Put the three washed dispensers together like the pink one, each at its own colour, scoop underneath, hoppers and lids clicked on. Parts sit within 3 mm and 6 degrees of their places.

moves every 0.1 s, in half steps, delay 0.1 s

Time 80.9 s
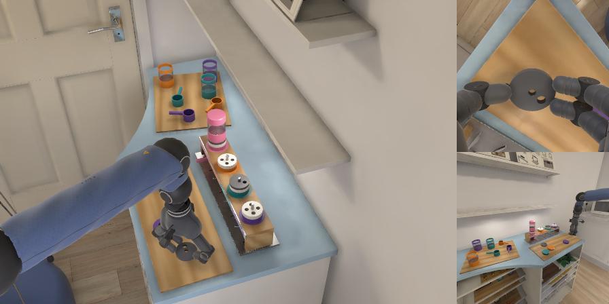C542 R472774458502600507415498552046t500463660i515532660m485532660e399668372

R561434559i500494498m500494498e555454558
R561436559e553448562
R563438559t500508498i500493498m500493498e554452568
R567442559e552458570
R571450560t500509497i500492497m500492498
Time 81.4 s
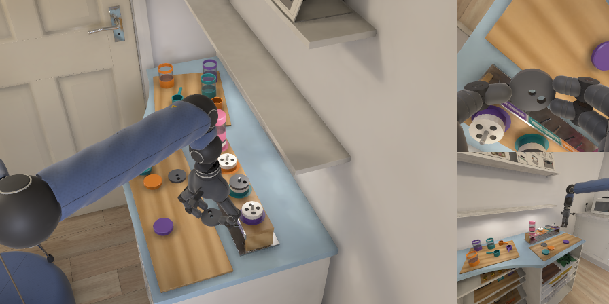C542 R490758474502600507415498552046t500464660i515532660m485532660e414655388

R575460560
R577476556t500510496i500491497m500491497
R574492548
R559506533t500511496m500490497e535496559
R540512519500502496500i500490496m500490496
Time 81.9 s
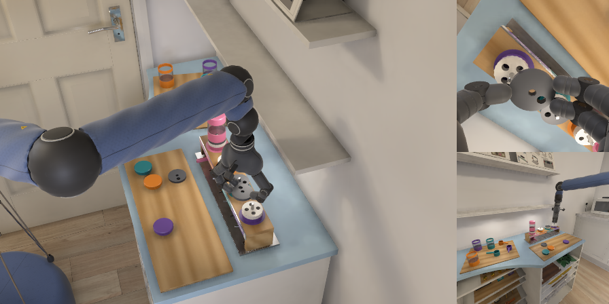C542 R510752488501600507415497552046t500464660i515532661m485532661e428648409

R519506508
hold
hold
Rt500512495
R498498500
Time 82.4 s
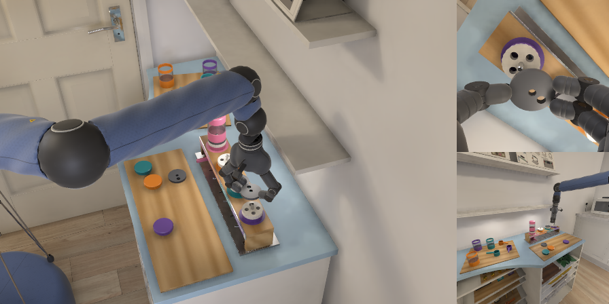C542 R514754490503600507415499553046t500464660i515532661m485532661e431648414

R499498492
R499498482502500500500
R500500474
R500502472502500502500
R500506478
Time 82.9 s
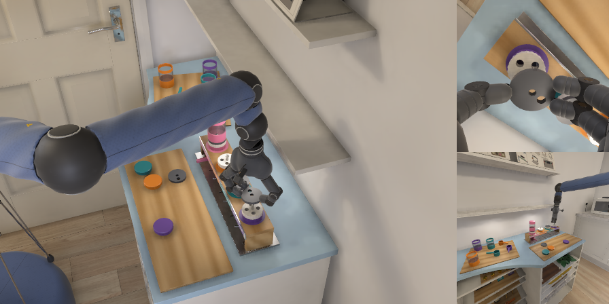C542 R515754486502600508415498552046t500464660i515532661m485532661e429649411

R499510486
R498510494
R498508500
R498508502
R498508502
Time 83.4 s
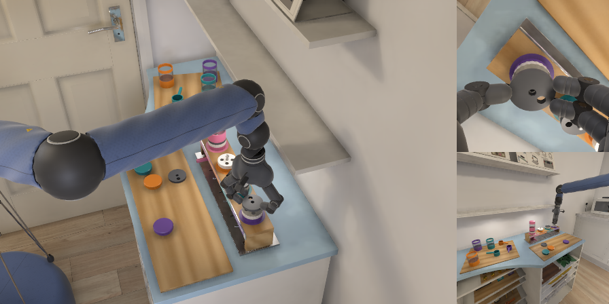C542 R515758483502600508415497553046t500464660i515532661m485532661e429651410

R496512500
R496516500
R498514500
R498508500
hold
